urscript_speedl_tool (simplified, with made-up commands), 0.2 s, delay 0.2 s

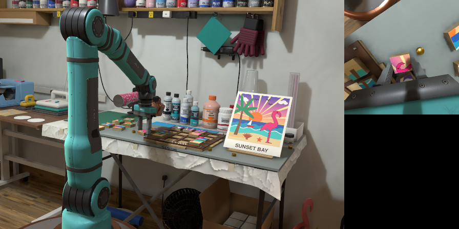R -113 405 1652, 0 100 0, -74 0 67, 47. Camera 440, 1 19 98, 100 -5 0

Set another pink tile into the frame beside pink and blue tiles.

speedl(in_tool([-0.004, -0.005, -0.089, 0.01, 0.02, -0.08]), a=5)
rq_move(167)
